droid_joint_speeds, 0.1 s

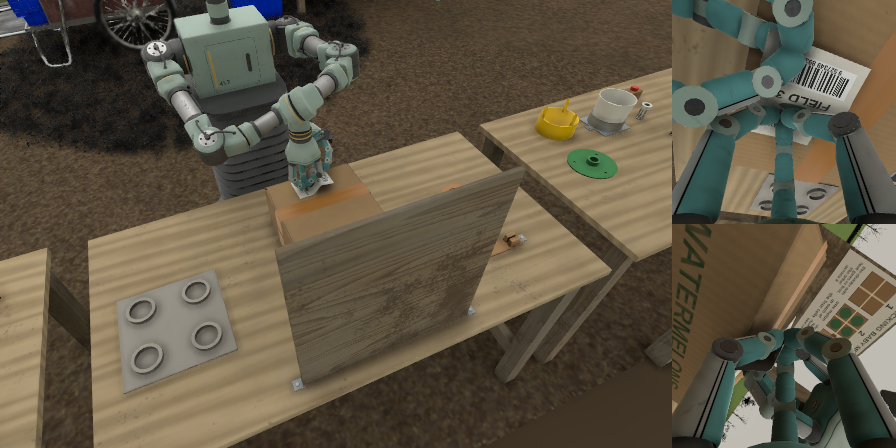R joints 69 -5 -83 101 48 -135 133, 576 113 162, 94 -2 -34, 34 0 94, 0, tips 0 -8 146, 7 3 146, -4 4 146. L joints 98 11 -92 65 -121 111 68, 601 52 148, 3 0 -100, 63 77 2, 4, tips 0 6 142, 8 -8 146, -11 -6 147. Torso joints 277. Base. Camera 1445 -213 921, -63 26 -73, 41 91 -2

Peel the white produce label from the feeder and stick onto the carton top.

[-0.02, 0.00, 0.02, 0.00, 0.01, -0.04, 0.01, 0.99, 0.000, 0.000, 0.000, 0.000, 0.000, 0.000, 0.000, 0.000, 0.000, 0.00, -0.05, 0.00, -0.05, 0.00, 0.00, 0.01, 0.91, 0.000, 0.014, 0.008, 0.012, -0.001, 0.001, 0.000, 0.000, 0.000, 0.000, 0.000, 0.000, 0.00]
